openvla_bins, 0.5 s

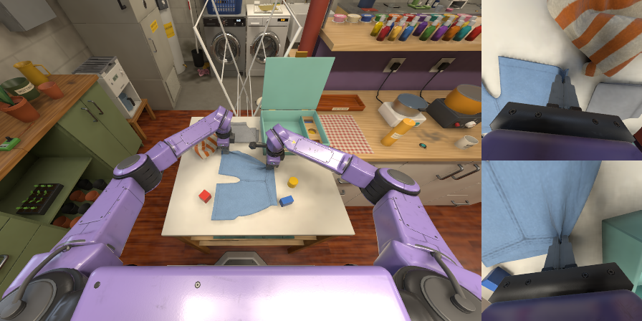R 132 28 747, 0 54 84, 7 -84 54, 4. L -72 -47 790, 0 55 83, 7 -83 55, 4. Base. Head 0 55. Camera 651, 0 -57 -82

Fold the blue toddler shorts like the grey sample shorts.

127 128 105 147 128 128 0 126 128 81 143 128 128 5 128 128 128 128 128
